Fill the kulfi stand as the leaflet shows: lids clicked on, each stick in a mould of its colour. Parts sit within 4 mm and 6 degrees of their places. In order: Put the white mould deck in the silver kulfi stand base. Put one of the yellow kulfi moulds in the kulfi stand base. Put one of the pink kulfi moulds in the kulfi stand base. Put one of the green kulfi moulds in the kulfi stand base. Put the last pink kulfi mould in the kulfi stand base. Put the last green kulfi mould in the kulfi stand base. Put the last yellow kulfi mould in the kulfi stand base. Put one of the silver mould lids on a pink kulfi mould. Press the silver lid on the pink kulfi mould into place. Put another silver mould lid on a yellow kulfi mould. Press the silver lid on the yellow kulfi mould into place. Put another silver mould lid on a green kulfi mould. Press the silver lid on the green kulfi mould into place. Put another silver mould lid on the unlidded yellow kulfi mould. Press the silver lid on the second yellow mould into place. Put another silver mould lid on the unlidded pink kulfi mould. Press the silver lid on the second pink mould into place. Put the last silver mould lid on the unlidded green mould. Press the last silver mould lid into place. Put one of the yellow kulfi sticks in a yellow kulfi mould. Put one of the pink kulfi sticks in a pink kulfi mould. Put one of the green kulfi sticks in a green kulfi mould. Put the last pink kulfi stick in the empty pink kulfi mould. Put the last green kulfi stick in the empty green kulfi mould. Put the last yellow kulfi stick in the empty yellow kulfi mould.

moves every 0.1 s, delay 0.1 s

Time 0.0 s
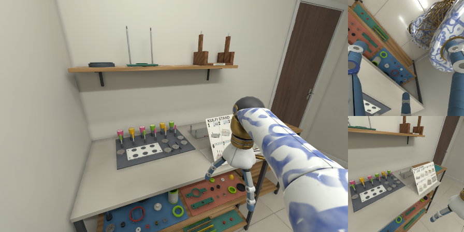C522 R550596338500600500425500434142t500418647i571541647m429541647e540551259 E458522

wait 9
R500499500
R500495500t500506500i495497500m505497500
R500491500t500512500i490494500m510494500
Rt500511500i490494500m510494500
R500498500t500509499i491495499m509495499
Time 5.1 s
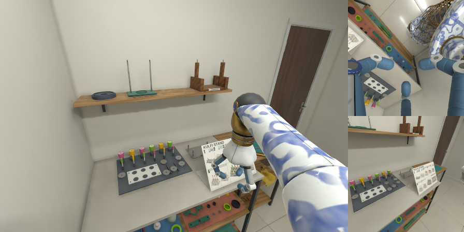C522 R550593338500600501425500434047t500469633i527516632m473516632e540551259 E458522

B521461476
B524455471
B527448467
B529443465
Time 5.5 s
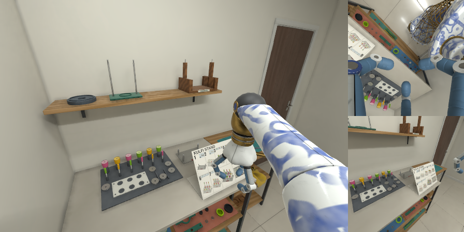C522 R550593338500600501425500434047t500469633i527516632m473516632e539551257 E458522

B530441464
B530440463
B531439462
B531440463
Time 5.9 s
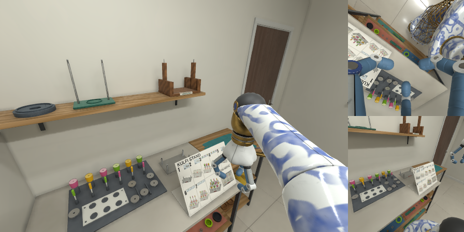C522 R550593338500600501425500434047t500469633i527516632m473516632e539551257 E458522

B529443465
B527446466
B525451469
B522458474
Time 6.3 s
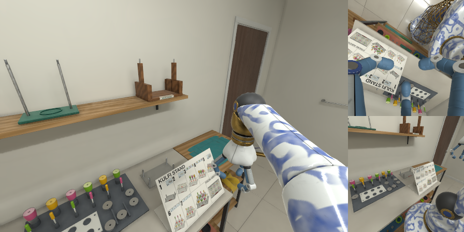C522 R550593338500600500425500434047t500469633i527516632m473516632e539551257 E458522

B518465479
B514473483
B510482488
B506491494
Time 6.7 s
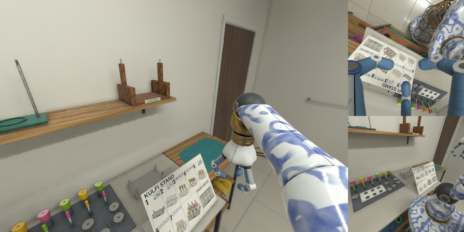C522 R550593337500600500425500434047t500469633i527516632m473516632e539551258 E458522

hold
hold
hold
hold
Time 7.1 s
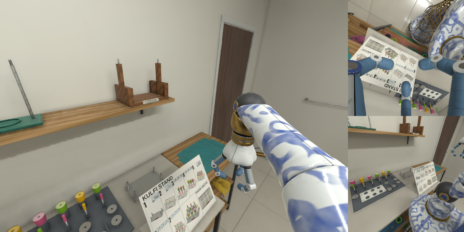C522 R550593338500600500425500434047t500469633i527516632m473516632e540551260 E458522

hold
hold
E503503
E521521
E551551
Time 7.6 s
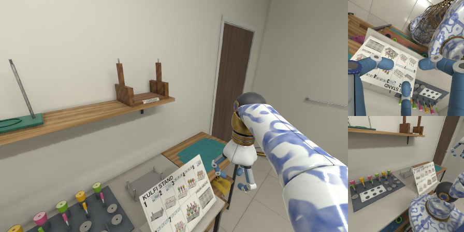C522 R551593337500600500424500435047t500469633i527516632m473516632e540551259 E459522

E581581
E596596
E589589
E562562
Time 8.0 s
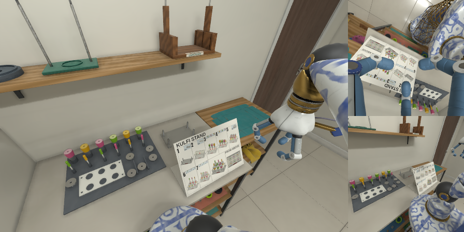C541 R582586317500600500408500462047t500469633i527516632m473516632e548544246 E477541

hold
hold
hold
hold
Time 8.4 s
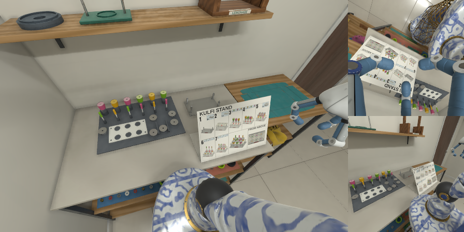C550 R595583304500600500403500477047t500469633i527516632m473516632e550541240 E486550

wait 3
R499499503500500499500
R496497512500501497500
R490495527500501495500
R481493544500501492500
